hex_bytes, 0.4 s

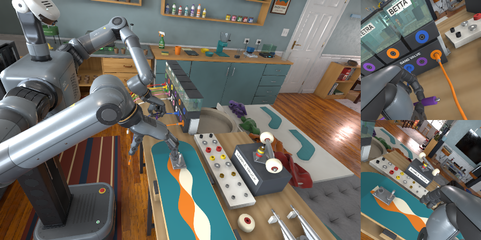R -35 395 407, 0 100 0, 98 0 21, 96, tips 17 -13 122, 29 106 123, 6 107 125, -18 107 121. L -57 578 855, 5 100 -8, -87 0 -49, 0, tips 16 -36 107, 24 -52 109, 6 -45 64, -14 -43 56. Base. Camera 1570, 7 56 82, 99 -12 0

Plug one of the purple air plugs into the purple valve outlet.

80080080080080080000080080080080080080080080080080080080090E82E6A47428D5697FF97FD7E67F38008107F4800800800800800800800800800
